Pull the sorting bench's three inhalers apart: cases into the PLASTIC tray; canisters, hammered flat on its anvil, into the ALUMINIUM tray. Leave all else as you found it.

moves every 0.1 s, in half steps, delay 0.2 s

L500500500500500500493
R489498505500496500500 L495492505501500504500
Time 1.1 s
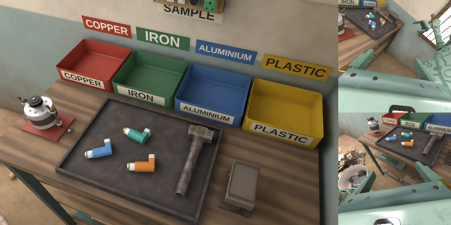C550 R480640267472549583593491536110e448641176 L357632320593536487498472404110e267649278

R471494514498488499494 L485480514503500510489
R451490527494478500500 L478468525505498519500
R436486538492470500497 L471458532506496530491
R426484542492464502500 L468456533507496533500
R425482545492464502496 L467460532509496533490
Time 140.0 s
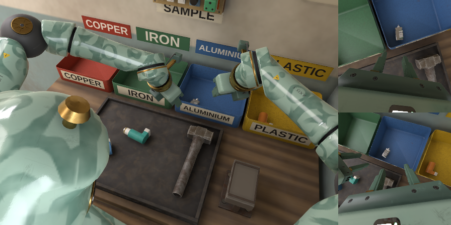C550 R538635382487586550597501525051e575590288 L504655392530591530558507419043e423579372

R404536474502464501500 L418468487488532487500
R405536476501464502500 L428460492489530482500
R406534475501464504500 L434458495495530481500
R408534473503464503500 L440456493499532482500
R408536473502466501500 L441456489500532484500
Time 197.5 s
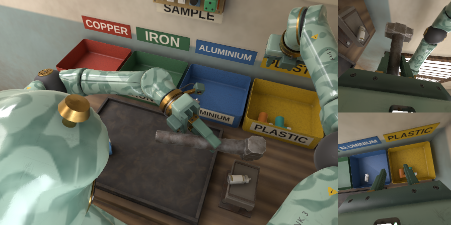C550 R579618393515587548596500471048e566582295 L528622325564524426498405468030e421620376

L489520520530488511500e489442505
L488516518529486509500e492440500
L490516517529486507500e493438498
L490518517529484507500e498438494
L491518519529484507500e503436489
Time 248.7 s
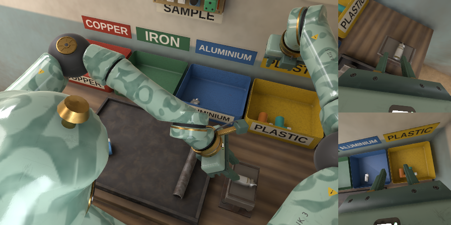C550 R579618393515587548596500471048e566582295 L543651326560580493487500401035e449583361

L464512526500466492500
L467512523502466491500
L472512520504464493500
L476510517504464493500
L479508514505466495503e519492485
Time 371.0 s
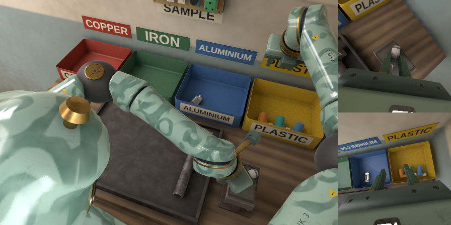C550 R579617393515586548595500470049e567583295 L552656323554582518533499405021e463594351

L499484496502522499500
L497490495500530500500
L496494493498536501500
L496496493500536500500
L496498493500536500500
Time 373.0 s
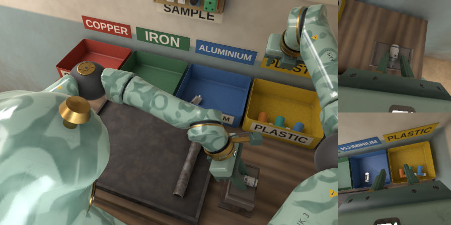C550 R579617393515586548595500470049e567583295 L550656320553582478462500407031e454602361

L489468507501484498500
L485472512503472497503
L483482515501464498500
L485492512502464499500
L488496509502464499500
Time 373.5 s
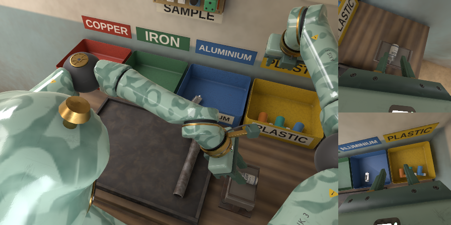C550 R578617393515586548595500470049e567583295 L548650322557581487477501403034e452596362

L488498507502464501500
L486498508502464501500e509472485
L484498510502462499503e507472486
L484498510501464498500
L482500511503464497500
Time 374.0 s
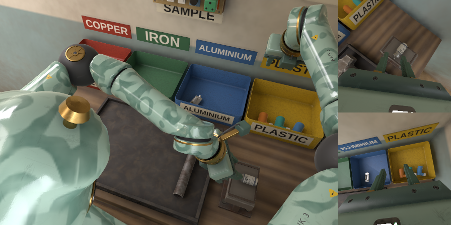C550 R579617393515586548595500470049e567583295 L544649325558581509511503401034e453589360

L481502513503464497500
L477504516503464495500
L472508518503464495500
L468510521504466493504
L464514526506466492500
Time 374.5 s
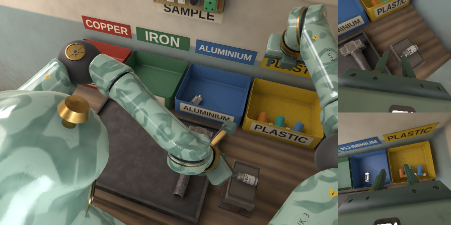C550 R579617393515586548595500470049e567582295 L539650329554579530544504410037e455585357

L460518529506464492503
L458522530507464494500
L458522530507464494500
L460520529507466494500
L464518526504466493504
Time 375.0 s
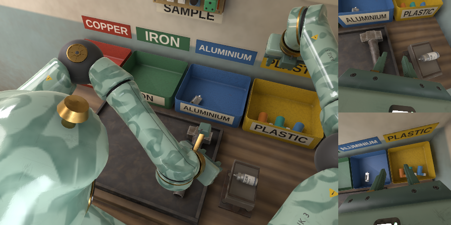C550 R579617393515586548595500470049e567582295 L528655337546573551571504430042e456583355

L468516521504466493500
L472514518504466493500
L479510514503472495500
L484504509503480497500
L491502505501490498500
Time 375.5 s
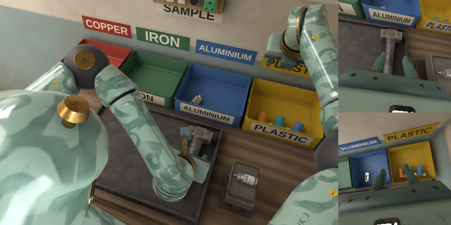C550 R579617393515586548595500470049e567582295 L520660344532568566590501456046e459584353

hold
hold
hold
L501510502
L500524508501500502496
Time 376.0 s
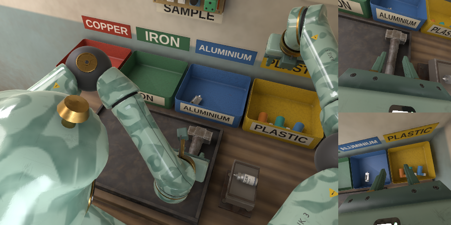C550 R579617393515586548595500470049e567582295 L518660345528567569593500462046e460585352

L502538516
L506546521500500500497
L506544523
L506534521
L504520515
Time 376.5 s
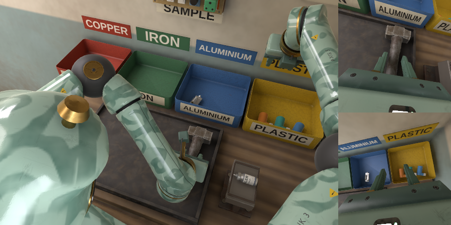C550 R579617393515586548595500470049e567582295 L519670349528567569593501462039e461591353

L505510509
L501504504
hold
hold
L499500498500498500461
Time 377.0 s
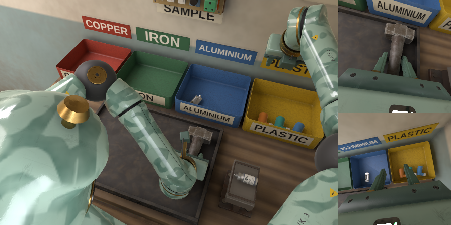C550 R579617393515586548595500470049e567582295 L520674352528567569593500462039e460595354

hold
hold
hold
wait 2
L499476498500502500500
L501454496498504499500
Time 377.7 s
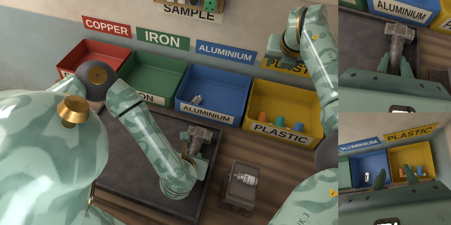C550 R579617393515586548595500470049e567582295 L521674352528567569593500463030e461595354

L506434492492512492500
L511430487486522487500e451456534
L509436485486528485500e447458533
L507450488487528483500e445470533
L505462488486530485500e441488536
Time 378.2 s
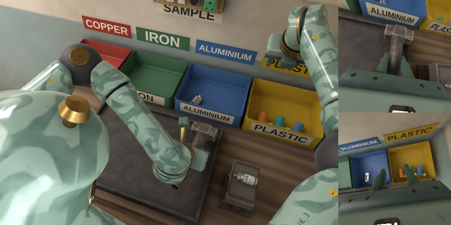C550 R579617393515586548595500470049e567582295 L522662350539573557587491452030e453589359

L503470489486530487500e443506536
L501474489486530485500e441512534
L501474489486530485500
L501474489484528486500
L499476488482528486500
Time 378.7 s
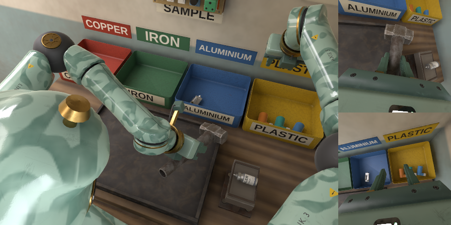C550 R579617393515586548595500470049e567582295 L523655347560575529568472432030e436588370

L499476490482528488500
L499476490482526488500
L499474488480526487500
L498474486478526487500
L499472488478524487500
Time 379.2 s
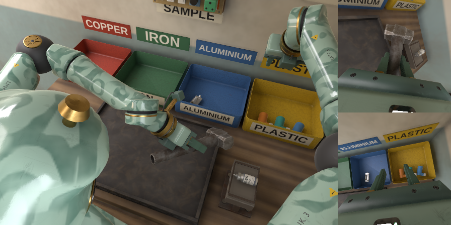C550 R579617393515586548595500470049e567582295 L523651343569572495545452424030e422594376

L500470485477522485500
L502466485477520485500
L504464484476520486500
L506458482476520486500
L506456478474520486500
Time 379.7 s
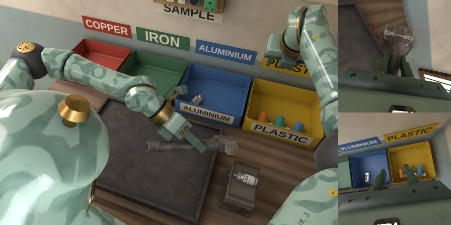C550 R579617393515586548595500470049e567582295 L523645339570561463523432430030e415600378

L511450472473522484500
L515444469473522482500
L518440468471520485500
L522442465472520487500
L524442467472520489500
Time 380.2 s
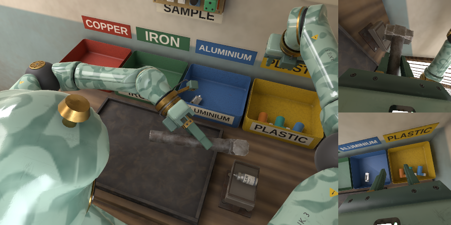C550 R579617393515586548595500470049e567582295 L526633332564541435501415448030e417615377

L525444469470522489500
L523446471468522490500
L521450472471520491500
L515460479477516492500
L509472485483510490500
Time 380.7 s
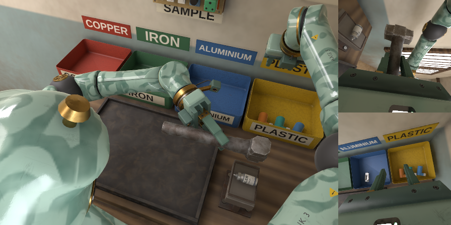C550 R579617393515586548595500470049e567582295 L533619324550515415486404475030e432622372

L502482493488504493500
hold
hold
hold
hold
hold
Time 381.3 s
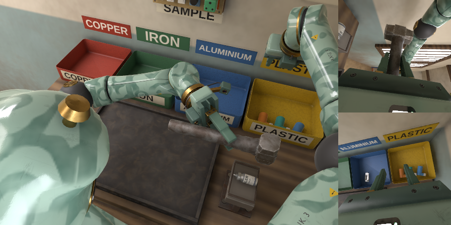C550 R579617393515586548595500470049e567582295 L535615322545505411482403485030e438624369

L497494497
L497492495
hold
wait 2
L498500501497494495500
L499504502494488493500
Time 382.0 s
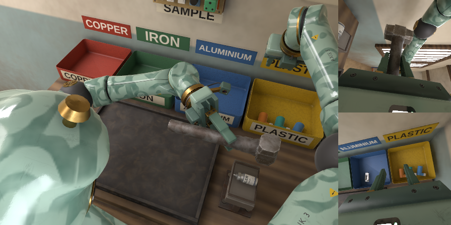C550 R579617393515586548595500470049e567582295 L535614322545505411482403485030e438624369

hold
L498518501495498503500
L506634507482498542500
L508716514475498569500
L501540502492500510500
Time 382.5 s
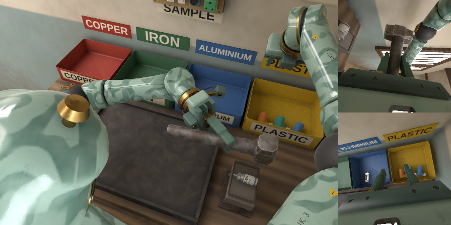C550 R579617393515586548595500470049e567582295 L535620322550504413488401488030e435628369

L494318487518500437500
L489316482520500443500
L489426489508500477500
L498490501
hold
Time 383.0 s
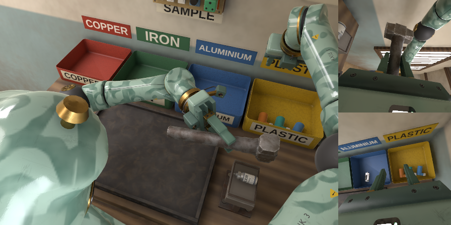C550 R578617393515586548595500470049e567582295 L535616321550502413481403487030e436628369

hold
L497492495498500494500
hold
hold
hold
